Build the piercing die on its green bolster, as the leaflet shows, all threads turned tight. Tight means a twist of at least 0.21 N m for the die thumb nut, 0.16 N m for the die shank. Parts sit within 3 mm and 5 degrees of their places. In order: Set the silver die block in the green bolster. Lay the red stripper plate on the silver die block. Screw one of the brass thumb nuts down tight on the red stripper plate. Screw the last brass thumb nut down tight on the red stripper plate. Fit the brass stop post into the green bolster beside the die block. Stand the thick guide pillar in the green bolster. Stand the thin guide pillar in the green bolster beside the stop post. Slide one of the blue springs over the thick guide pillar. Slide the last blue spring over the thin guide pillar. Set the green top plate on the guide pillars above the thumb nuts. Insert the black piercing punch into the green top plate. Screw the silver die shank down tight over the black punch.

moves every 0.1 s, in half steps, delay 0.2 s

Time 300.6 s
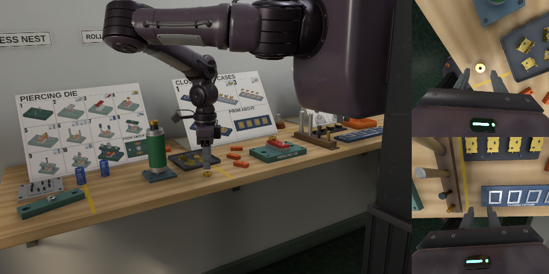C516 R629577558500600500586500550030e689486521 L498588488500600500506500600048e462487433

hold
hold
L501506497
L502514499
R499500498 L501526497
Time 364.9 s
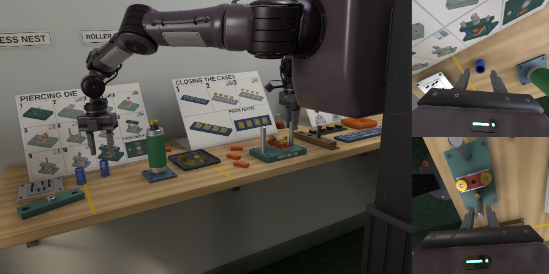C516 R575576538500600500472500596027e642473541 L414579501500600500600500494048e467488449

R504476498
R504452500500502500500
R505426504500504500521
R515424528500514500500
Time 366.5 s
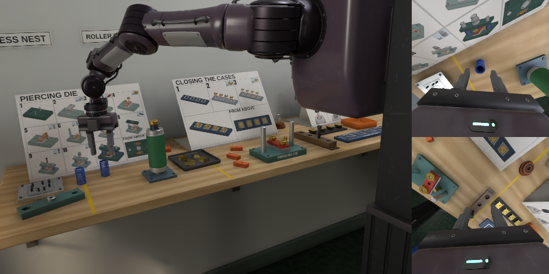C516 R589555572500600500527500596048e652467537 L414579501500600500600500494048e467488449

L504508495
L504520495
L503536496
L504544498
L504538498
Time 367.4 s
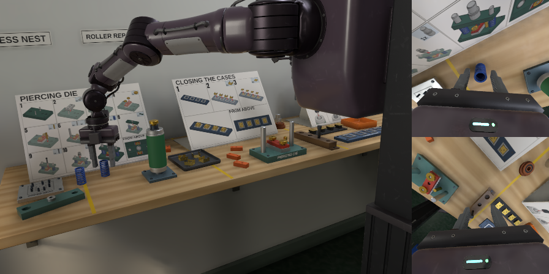C516 R589555572500600500527500596048e652467537 L414590500500600500600500494048e468496452

hold
L505498497500500500460
L505498497500500500460
L505498497500500500460
L504496495500500500460
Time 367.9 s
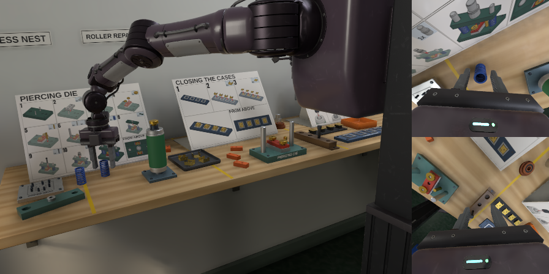C516 R589555572500600500527500596048e652467537 L414590500500600500600500494048e468496452

L504496495500500500471
hold
L505496497
L505484497
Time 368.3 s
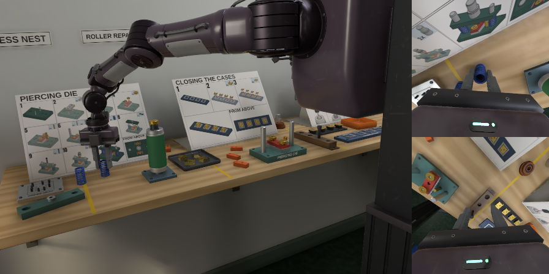C516 R589555572500600500527500596048e652467537 L414590500500600500600500494027e468496452

L508468502
L521452522
L540442544
L561440558498504501500
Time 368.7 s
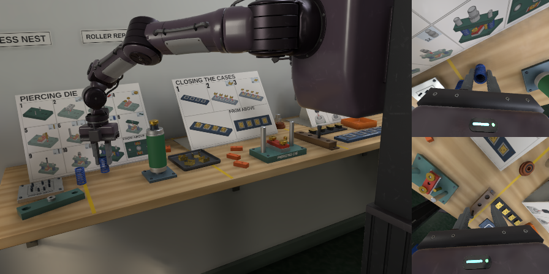C516 R589555572500600500527500596048e652467537 L416585503500600500600500494027e468492452

L577444558498512501500
L596456541500520500500
L607466521502528499500
L611474507500534500500
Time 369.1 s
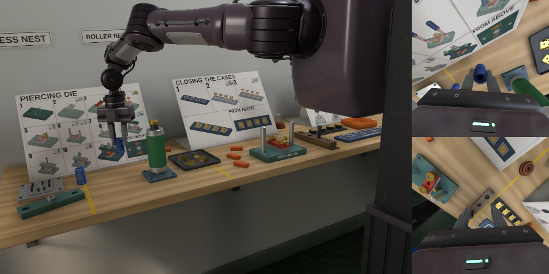C516 R589555572500600500527500596048e652467537 L431574515500600500599500485027e469484452

L614478504499536498500
L613478506499536498500
L614478508499536498500e509472509
L616480507499534498500e514468517
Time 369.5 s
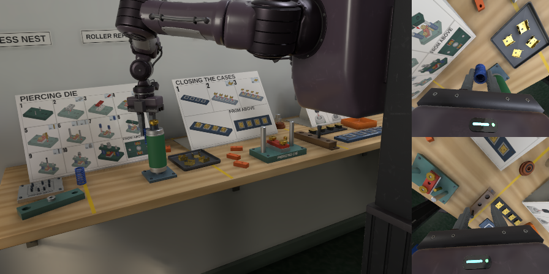C516 R589555572500600500527500596048e652467537 L456568517499600500591501459027e466480446

L615480506500534500500e514474517
L614478504500536500500
L612478505499536498500e523476533
L613480506499536498500e530468538
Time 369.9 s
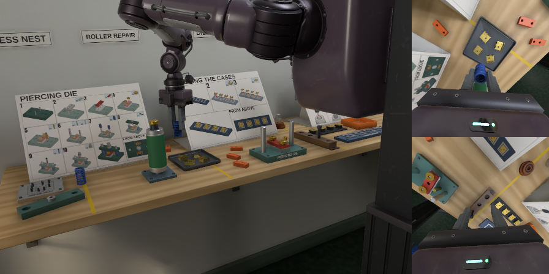C516 R589555572500600500527500596048e652467537 L481564519499600500577501436027e469473449

L613480506502536499500e534470541
L613480506500536500500
L613478506499536498500
L612478505499536498500
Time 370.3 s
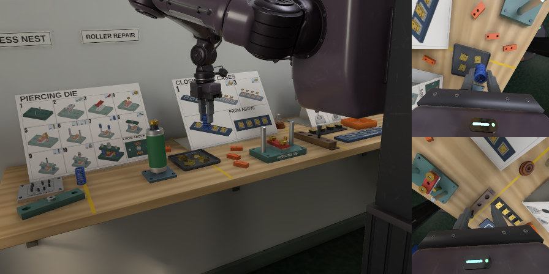C516 R589555572500600500527500596048e652467537 L505560521499600500557500418027e476467457

L612480505502536499500e554474548
L610480506502534499500e565464549
L609480507500534500500e567474548
L600490504499534498500e562490546
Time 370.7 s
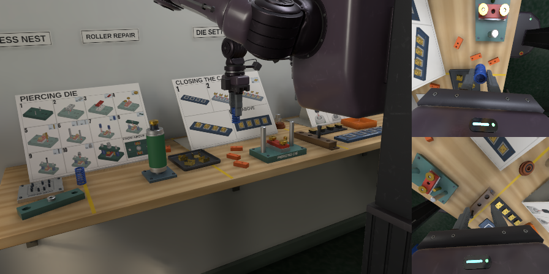C516 R589555572500600500527500596048e652467537 L530556523499600500533500405027e487461467

L583504502499530498500
L548518501502518499500
L518524499502508499500
L501516497
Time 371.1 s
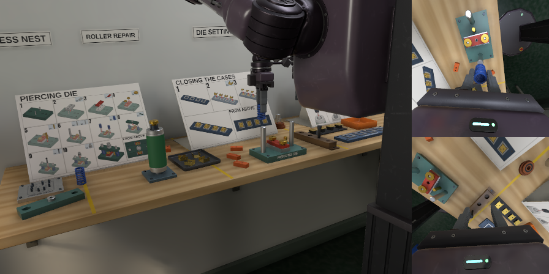C516 R590555572500600500527500596048e652467537 L548556524499600500512500401027e498460475

hold
hold
hold
hold
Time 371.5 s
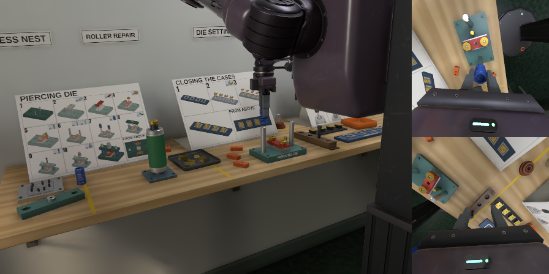C516 R589555572500600500527500596048e652467537 L548559524500600500511500401027e498461476

hold
L495500496
L494500497
hold
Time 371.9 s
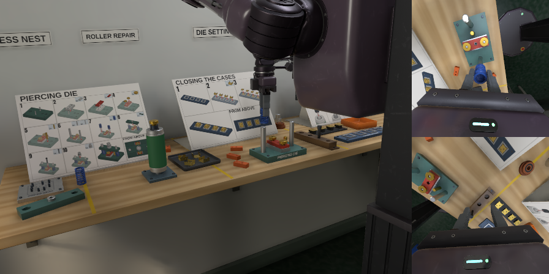C516 R589555572500600500527500596048e652467537 L548559524500600500511500401027e498461476

hold
L498498496
hold
L498500496
L499504498
L499508498
L498510496
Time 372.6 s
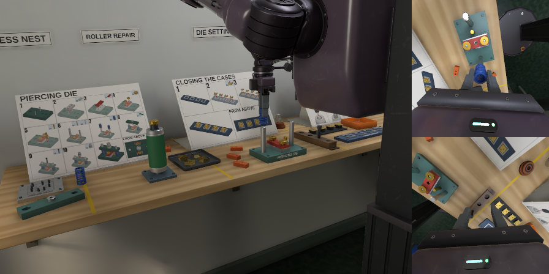C516 R589555572500600500527500596048e652467537 L547559524500600500511500401027e498462476

L500510496
L500510496
L499510498
L499510498
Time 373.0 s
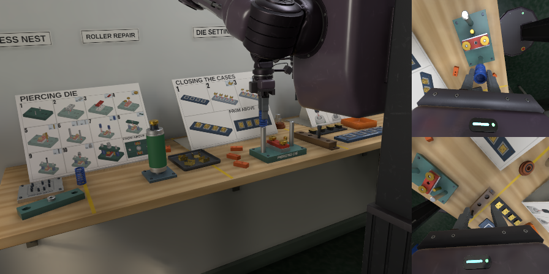C516 R589555572500600500527500596048e652467537 L547562524500600500511500401027e498463477

L500506496
L500502496
hold
hold
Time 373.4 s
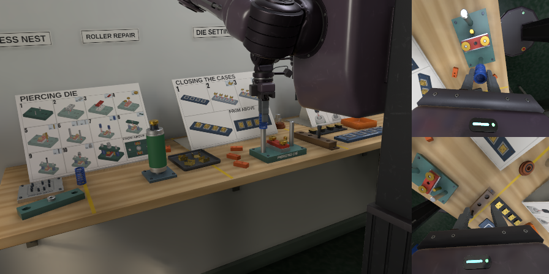C516 R589555572500600500527500596048e652467537 L547564524500600500511500401027e498464477

L499500498
L499508498
L498518496
L498534496
L500546496
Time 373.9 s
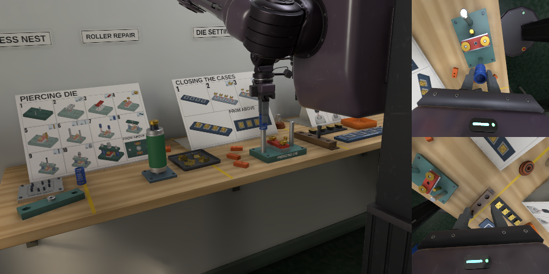C516 R589555572500600500527500596048e652467537 L547565524500600500511500401027e498465478

L501552497
L499550498
L498548496
L498542496
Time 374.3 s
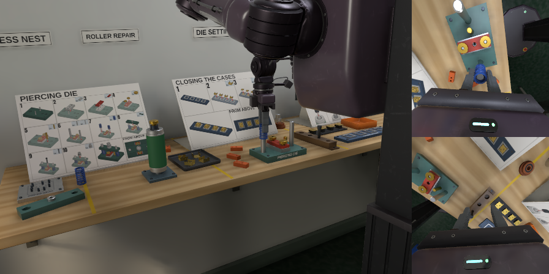C516 R589555572500600500527500596048e652467537 L547576524500600500511500401027e499472481

L500532496
L501520497
hold
L499500498
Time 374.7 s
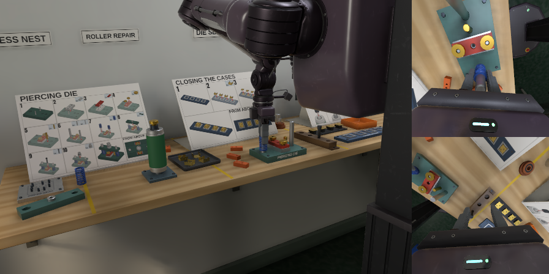C516 R589555572500600500527500596048e652467537 L547584524500600500511500401027e499476482

hold
hold
L498498496500500500512
hold
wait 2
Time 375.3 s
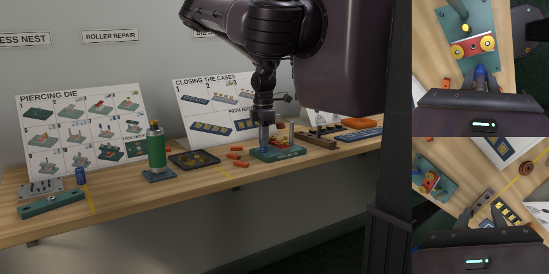C516 R589555572500600500527500596048e652467537 L547585524500600500511500401027e499476482

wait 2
L499498498
L499486498
L501470497
L500444496
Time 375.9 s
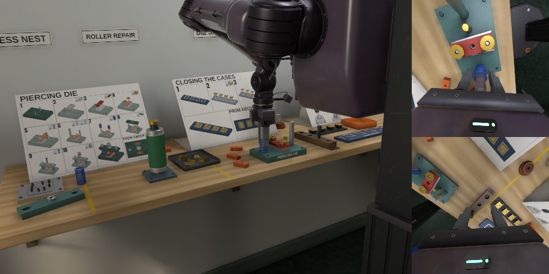C516 R589555572500600500527500596048e652467537 L547585524500600500511500401039e499476482

L500418496
L499402494500492500500
L499404489500480500531
L499442482500456500500
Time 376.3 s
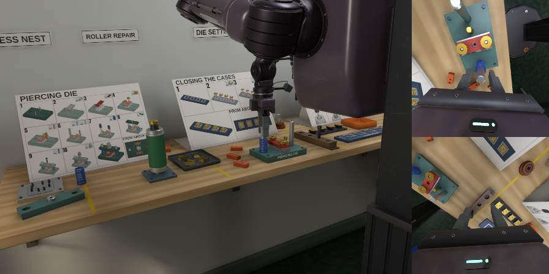C516 R589555572500600500527500596048e652467537 L547570524500600500512500401039e497467478

L499486473500434500500e487504493
L499512469498426501500
L500516470500424500500
L502518470500424500500e486520499
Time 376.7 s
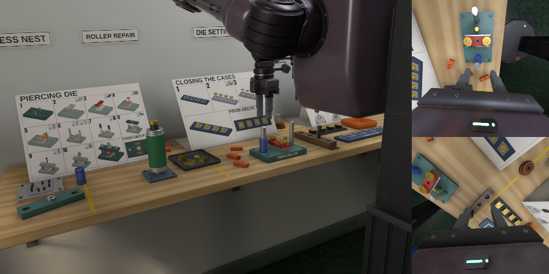C516 R589555572500600500527500596048e652467537 L547561520500600500548500412060e494466475

L502518470500424500500e494504497
L499518469500424500500e491508496
L499518469500424500500e485520497
L500518470500424500500e486524499
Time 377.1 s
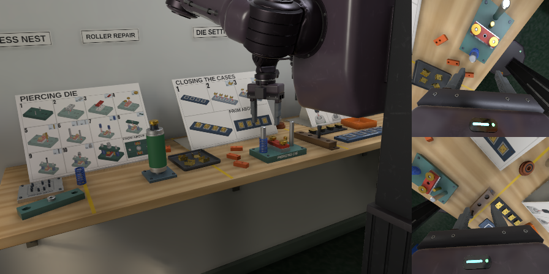C516 R589555572500600500527500596048e652467537 L548565514500600500588500453070e491468474

L500518470500424500500e495508498
L500516470500424500500e494504497
L500516470500424500500e489514497
L501516468500424500500
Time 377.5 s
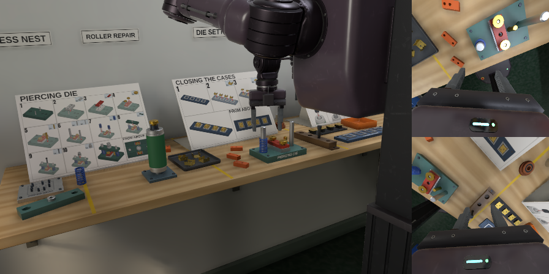C516 R589555572500600500527500596048e652467537 L548569508500600500600500509070e489471474

L502516470500424500500
L500518470500424500500e492516498
L500518470500426500500e499498498
L501516472501430502500e497502499
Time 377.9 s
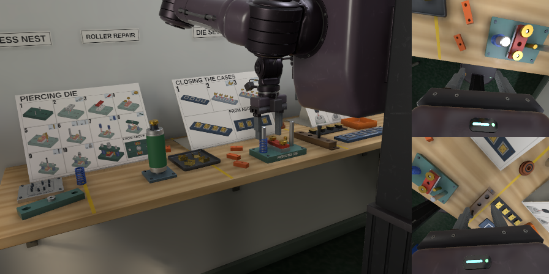C516 R589555572500600500527500596048e652467537 L548573502500600500578500563070e486476473

L500512475500438500500e495518498
L500510479500456500500e492516498
L498506488500474500500
L499502494500488500500
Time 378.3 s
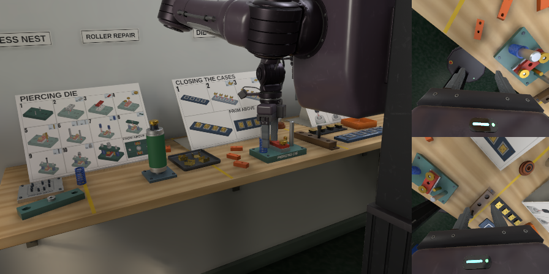C516 R589555572500600500527500596048e652467537 L548576497500600500539500592070e486477473

L500498496500496500500
hold
hold
L499500498
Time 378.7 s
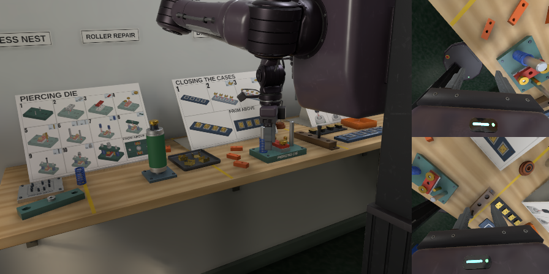C516 R589555572500600500527500596048e652467537 L548577496500600500531500595070e485478473

B502505504
B505514512
R494498497500500500500 B509524521
B512533529
